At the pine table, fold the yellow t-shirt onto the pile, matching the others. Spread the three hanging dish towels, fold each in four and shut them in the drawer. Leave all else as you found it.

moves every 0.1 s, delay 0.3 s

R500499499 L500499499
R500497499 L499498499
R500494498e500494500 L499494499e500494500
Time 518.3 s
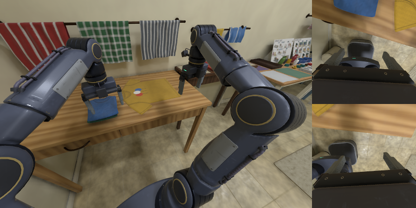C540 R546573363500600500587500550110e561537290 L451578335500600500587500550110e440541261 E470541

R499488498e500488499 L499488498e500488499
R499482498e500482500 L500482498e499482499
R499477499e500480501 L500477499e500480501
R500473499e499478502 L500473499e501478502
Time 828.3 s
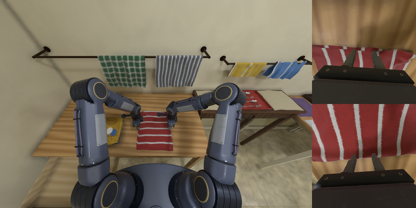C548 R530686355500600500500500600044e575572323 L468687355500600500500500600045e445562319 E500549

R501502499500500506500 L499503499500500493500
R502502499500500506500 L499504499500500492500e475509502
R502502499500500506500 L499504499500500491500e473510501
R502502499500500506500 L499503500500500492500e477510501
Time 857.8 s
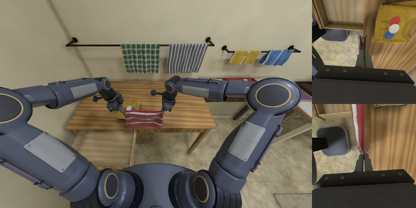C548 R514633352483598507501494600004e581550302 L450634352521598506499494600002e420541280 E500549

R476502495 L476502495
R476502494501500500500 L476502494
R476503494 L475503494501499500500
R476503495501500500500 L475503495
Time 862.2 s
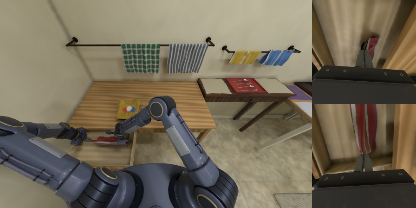C548 R444693327483598513501487599004e510581317 L380694326521597513497488599002e388570282 E500549

R501517481e485507491 L501517480
R501517481501500500500e485507490 L500517481
R501517481 L501518481
R501518481 L501517482
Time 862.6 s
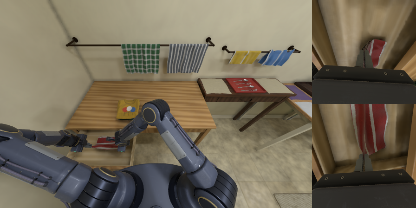C548 R444701319483598513502487599004e503583312 L380701319521597513497487599002e384574278 E500549

R501518482 L501517482
R501517484 L500516484501499501500
R501514486 L501514486
R501510489 L501510489
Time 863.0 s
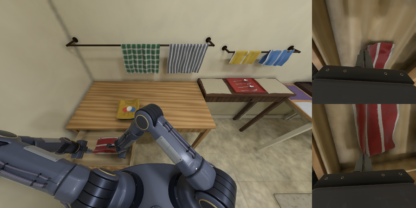C548 R444709312483598514502486599004e497586308 L380709311521597513497487599002e380580276 E500549

R501507492 L501507492
R501504495
hold
L501499500
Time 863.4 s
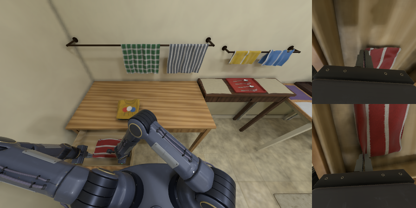C548 R444715306483598514502486599004e491589303 L380715306520597514496486599002e378584273 E500549

hold
hold
hold
R501499500
hold
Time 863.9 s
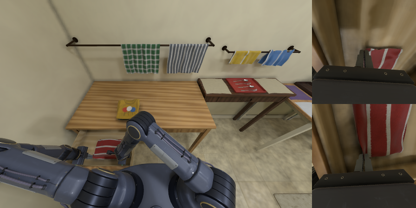C548 R444716305483598514502486599004e490589302 L380716305520597514496486599002e377585273 E500549

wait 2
R501499499500500500509 L501499499500500500510
L501499499500500500504
R501499499500500500510 L501499499500500500507
R501499499500500501505
hold
R501500499500500500500 L500499499
R501500499 L500499499500500500497
hold
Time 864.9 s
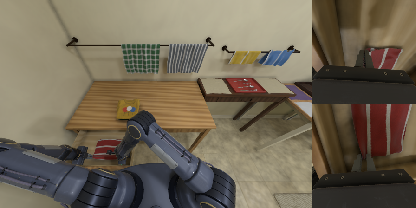C548 R444716305483598514502486599014e490589302 L380716305520597514496487599003e377585273 E500549

L501499499
hold
L501499499500500500506
hold
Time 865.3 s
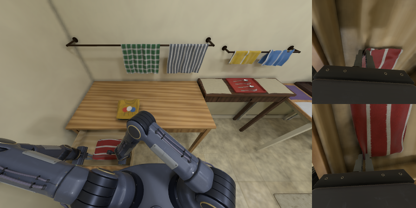C548 R444716305483598514502486599007e490589302 L380716305521597514496487599009e377585272 E500549

hold
hold
R501499499500500500507 L501499499500500500505
hold
